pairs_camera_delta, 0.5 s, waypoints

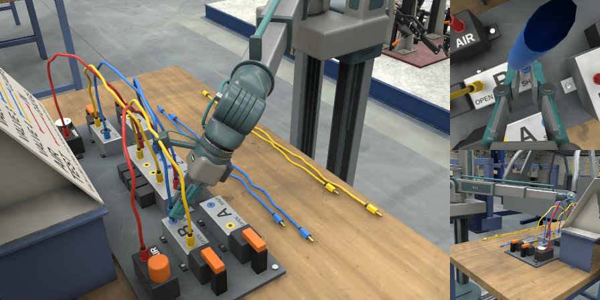R -89 108 829, -50 78 38, -21 -53 82, 13. Camera 633, -3 -83 -55

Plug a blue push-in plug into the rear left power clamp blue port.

position x=+1 y=+15 z=+10 rotation rx=+0.1 ry=+0.1 rz=+0.0 grip=-13
